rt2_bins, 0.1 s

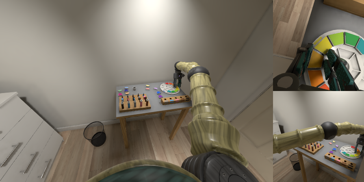R 715 -855 43, -36 12 -93, 29 96 1, 40. Camera 128 -42 666, 71 -34 -62, -43 -90 0

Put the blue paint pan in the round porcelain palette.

0 128 132 134 128 128 137 165
